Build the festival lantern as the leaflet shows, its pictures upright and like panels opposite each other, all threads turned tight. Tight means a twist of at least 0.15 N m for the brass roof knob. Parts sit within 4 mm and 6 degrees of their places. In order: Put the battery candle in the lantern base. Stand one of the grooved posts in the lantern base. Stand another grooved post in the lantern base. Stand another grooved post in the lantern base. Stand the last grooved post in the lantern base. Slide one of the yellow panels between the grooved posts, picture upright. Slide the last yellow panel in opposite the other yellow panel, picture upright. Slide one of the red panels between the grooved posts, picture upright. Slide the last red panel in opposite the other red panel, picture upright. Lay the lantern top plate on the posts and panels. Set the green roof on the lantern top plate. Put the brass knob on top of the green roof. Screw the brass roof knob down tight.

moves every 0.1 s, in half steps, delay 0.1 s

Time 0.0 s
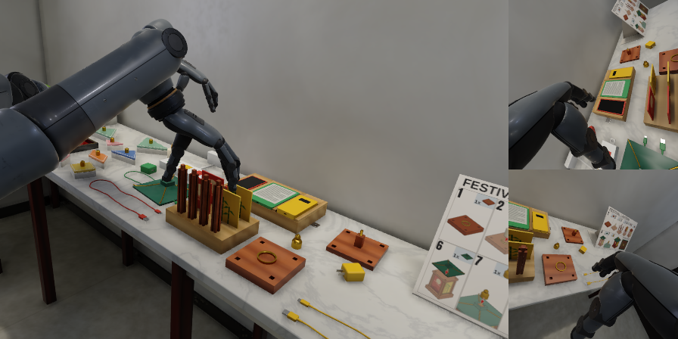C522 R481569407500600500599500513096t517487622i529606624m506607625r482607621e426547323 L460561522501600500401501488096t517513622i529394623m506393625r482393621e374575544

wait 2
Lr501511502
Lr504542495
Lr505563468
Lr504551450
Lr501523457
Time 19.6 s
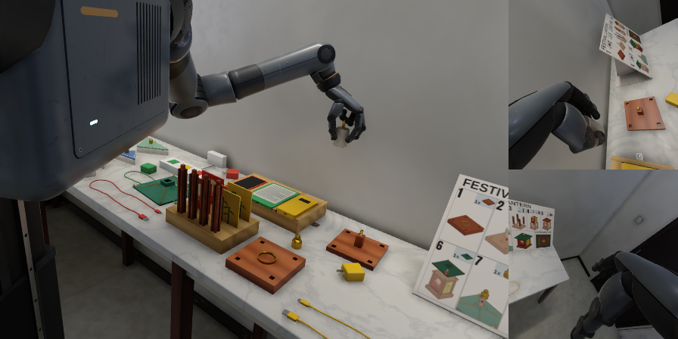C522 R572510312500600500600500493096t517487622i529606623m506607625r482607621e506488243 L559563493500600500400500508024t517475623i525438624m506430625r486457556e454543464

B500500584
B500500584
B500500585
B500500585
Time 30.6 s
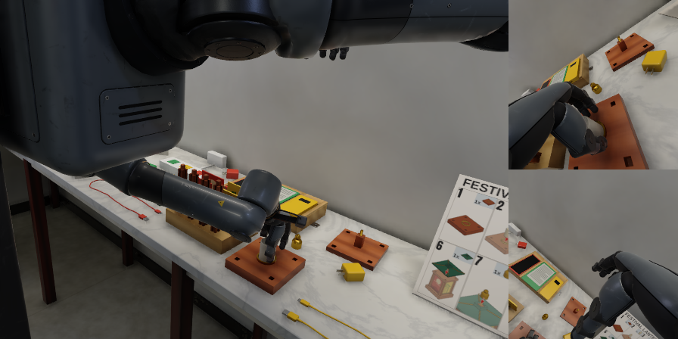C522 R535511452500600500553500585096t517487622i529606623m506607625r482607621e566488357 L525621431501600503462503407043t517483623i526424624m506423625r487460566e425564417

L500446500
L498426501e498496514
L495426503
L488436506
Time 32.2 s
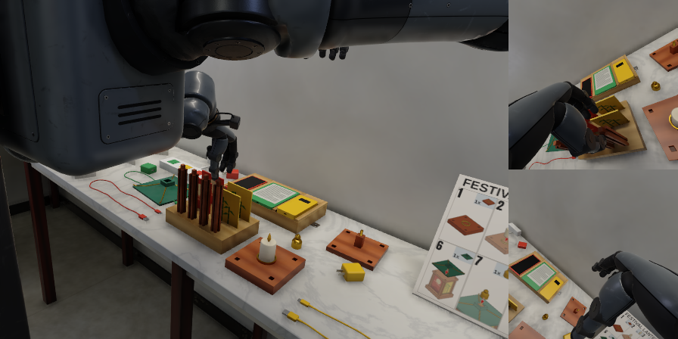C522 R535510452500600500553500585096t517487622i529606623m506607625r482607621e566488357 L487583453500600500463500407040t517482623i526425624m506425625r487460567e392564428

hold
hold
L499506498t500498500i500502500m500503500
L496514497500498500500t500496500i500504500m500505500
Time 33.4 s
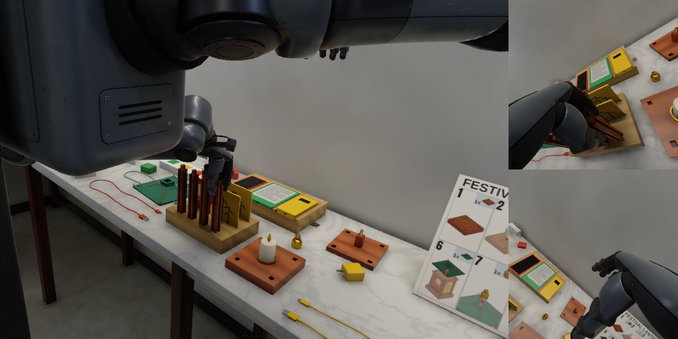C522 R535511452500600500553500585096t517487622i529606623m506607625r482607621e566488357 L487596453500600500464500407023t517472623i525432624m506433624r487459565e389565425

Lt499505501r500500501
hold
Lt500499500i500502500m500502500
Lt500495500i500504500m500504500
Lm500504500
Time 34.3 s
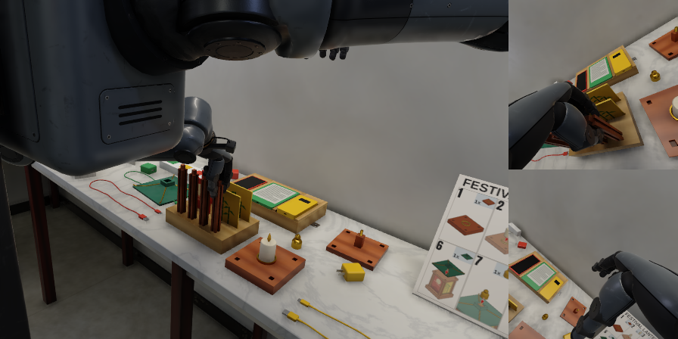C522 R535511452500600500553500585096t517487622i529606623m506607625r482607621e566488357 L487596452500600500464500407017t517470623i525436624m506437624r487460567e389565425

Lt500496500i500504500m500505500
Lt500501500i500499500m500505500
Lm500505500
Lm500505500
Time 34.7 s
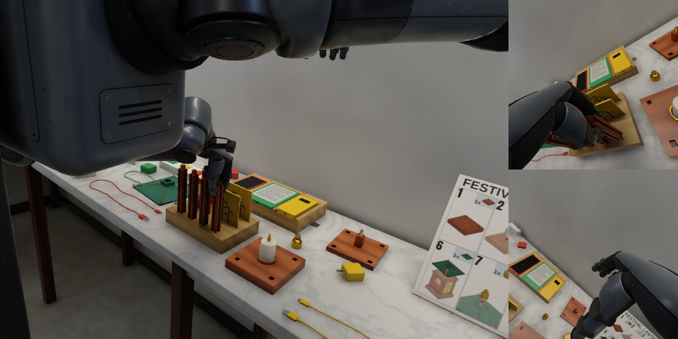C522 R535511452500600500553500585096t517487622i529606623m506607625r482607621e566488357 L487596452500600500464500407013t517470624i525437625m506443625r487460567e389565425

Lm500505500
Lt501494499i500503500m500501499
Lt500498500i500502500m500502500
Lt500496500i500505500
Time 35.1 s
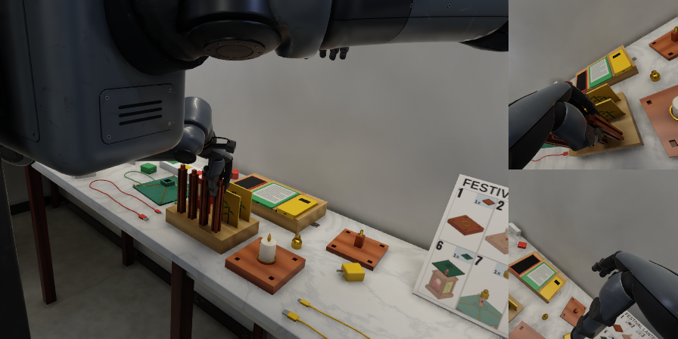C522 R535511452500600500553500585096t517487622i529606623m506607625r482607621e566488357 L487596452500600500464500407009t517468623i525437625m506448624r487460567e389565425

Lt500496499i500502499m500502499
Lt501490497i500504498m500504497r500500497
Lt502485495i500507497m500506496
L500498500m500505498r500500497
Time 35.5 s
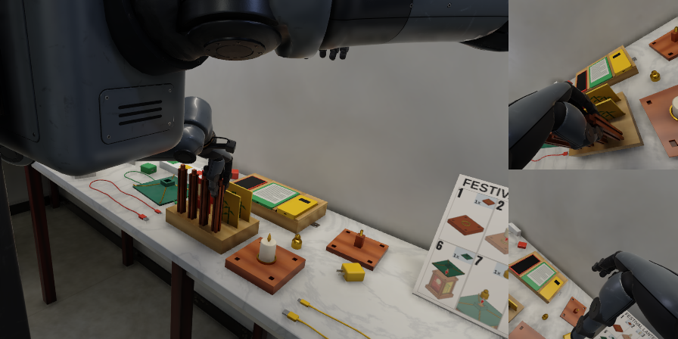C522 R535511452500600500553500585096t517487622i529606623m506607625r482607621e566488357 L487596452500600500464500407006t517466623i525437624m506450623r487460565e389565425

L500486500i499509497r500500497
L500472500i499510497r500500497
L504460495r500500497e514498510
L513452486r500500497e526498511
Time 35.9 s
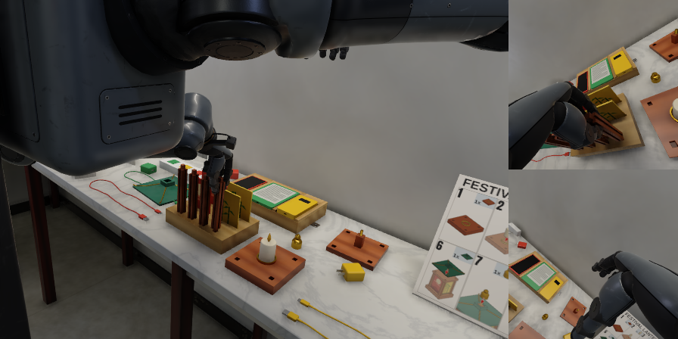C522 R535511452500600500553500585096t517487622i529606623m506607625r482607621e566488357 L487592452500600500464500407004t517465623i525437624m506452623r487459561e390565426

L530454471e545502504
L546462454503500501500m500502499r500499498e562504497
L558474438503498501500e573506489
L566484423e580504481
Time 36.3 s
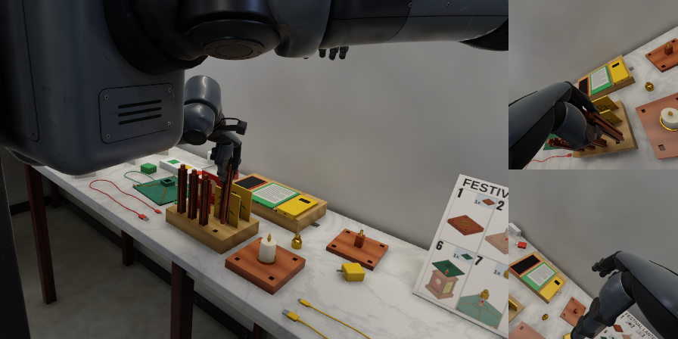C522 R535511452500600500553500585096t517487622i529606623m506607625r482607621e566488357 L495583445500600501464501407004t517465623i525437624m506452623r487459558e403566425

L567494417m500501500r500499499
L566506418502500499500
L560520426
L559532435
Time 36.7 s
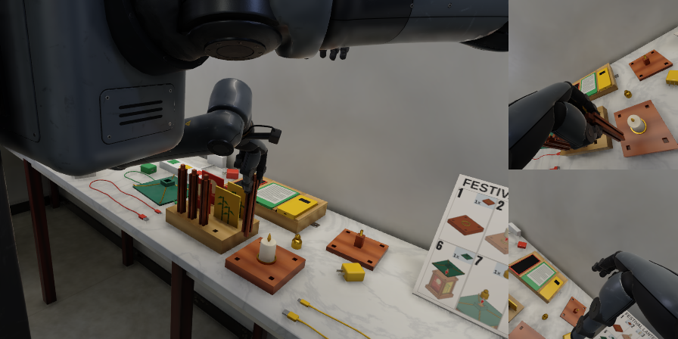C522 R535511452500600500553500585096t517487622i529606623m506607625r482607621e566488357 L510583427500600502465502406004t517465623i525437624m506452623r487458557e419566418

L555546446500500500500e545492479
L548552457e542484503
L533544472e531482520
L518530486e519484524
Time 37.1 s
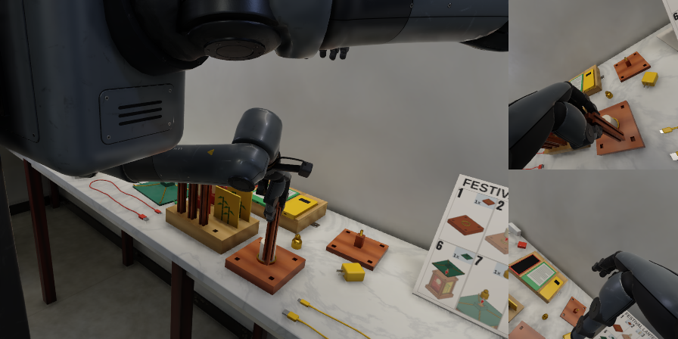C522 R535510452500600500553500585096t517487622i529606623m506607625r482607621e566488357 L521593416499600502465502406004t517465623i525437624m506452623r487458557e428563418

L506516495e508492516
hold
L498498501502500499500
hold
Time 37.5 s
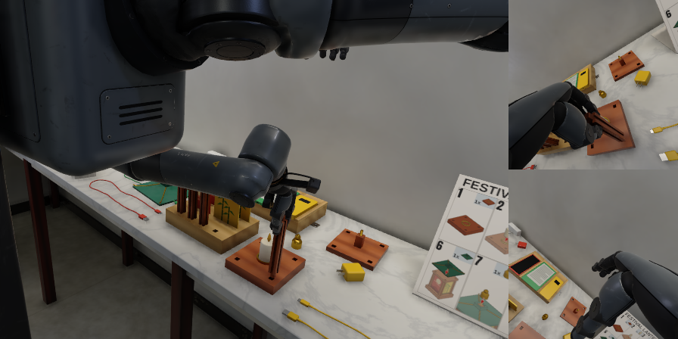C522 R535511452500600500553500585096t517487622i529606623m506607625r482607621e566488357 L523596415500600502465502406004t517465623i525437624m506452623r487458557e429562420

L500500500500500500500t501487496i499511497r500499499
hold
L497500499500502500500
L496500500502504499500
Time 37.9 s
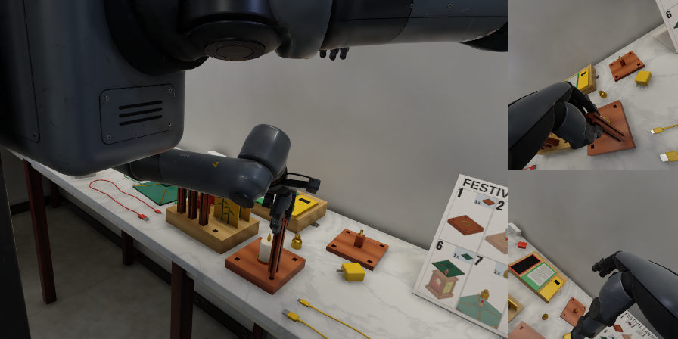C522 R535511452500600500553500585096t517487622i529606623m506607625r482607621e566488357 L523596415500600503465502407004t517465623i525437625m506452623r486457556e429562420

L496502500
L497504499
L500510500
L500516500
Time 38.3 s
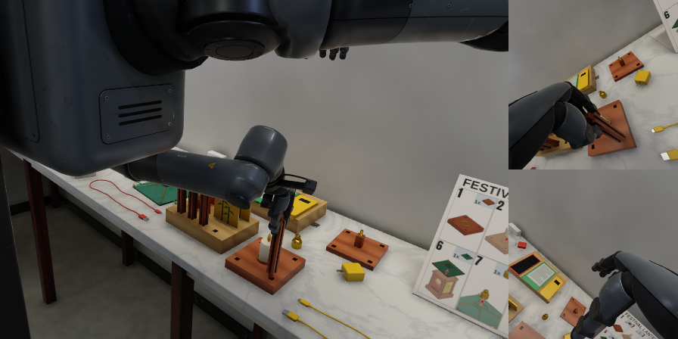C522 R535510452500600500553500585096t517487622i529606623m506607625r482607621e566488357 L522597415500600503463503407004t517465623i525437625m506452623r486457556e428562420

L500520500
L500524500
L497524499
hold
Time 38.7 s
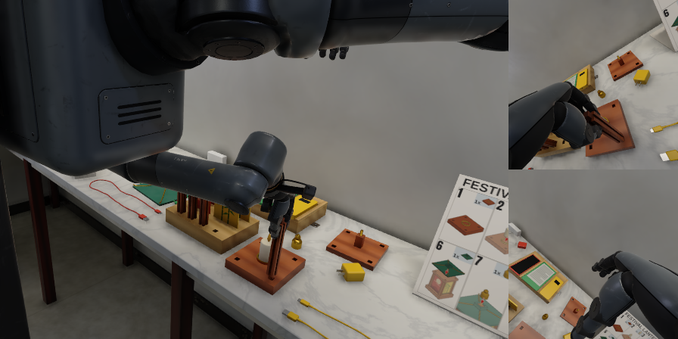C522 R535510452500600500553500585096t517487622i529606623m506607625r482607621e566488357 L522600415501600504463504407003t516464622i525437625m506452623r486457556e428562420

Lm500500501
hold
L498510501
L498506501
L498498501
